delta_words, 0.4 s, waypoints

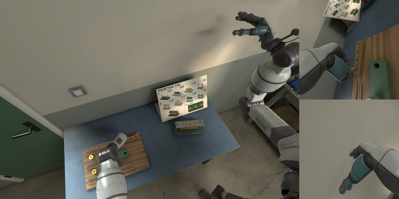R 414 416 701, -91 0 41, 41 -6 91, 119, tips 21 -14 152, 30 130 154, 6 130 155. L -254 1073 359, -36 89 29, -55 5 -83, 13, tips 21 -35 153, 23 -82 155, 8 -54 93. Base. Camera 1156, -2 83 55, 100 3 0

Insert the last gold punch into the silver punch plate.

R up 1t500500500i500500500m500500500 L down 15 close 1t500500500i500501500m500500500 B500500500
